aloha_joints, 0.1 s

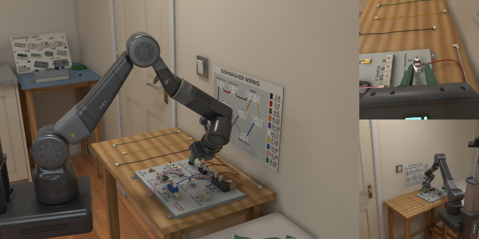R joints 2 52 72 43 77 54, 569 88 51, -19 67 -71, 96 28 0, 26. Torso joints 461. Base. Camera 216 -1306 723, 19 92 -34, 98 -21 -1
[0.027, 0.914, 1.260, 0.757, 1.338, 0.938, 0.23, 0.461, 0.000, 0.000, 0.000]

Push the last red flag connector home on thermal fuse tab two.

[0.025, 0.910, 1.265, 0.755, 1.332, 0.938, 0.29, 0.462, 0.000, 0.000, 0.000]
